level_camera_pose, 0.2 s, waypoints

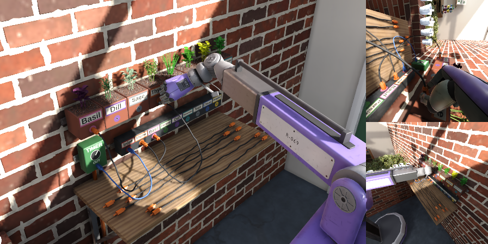R -68 618 1146, -58 65 49, -64 0 -77, 0, tips 18 40 120, 16 63 122, 7 32 69, -7 29 63, -17 31 56. Base. Camera 878, 0 53 85, 100 0 0
R483654536442565549436500423000t500500500i500500500m500500500r500500500l500500500 B500500500

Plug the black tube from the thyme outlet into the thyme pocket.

R483654537441565549436500423000t498515494i503480494m500500501r500500499l500500501
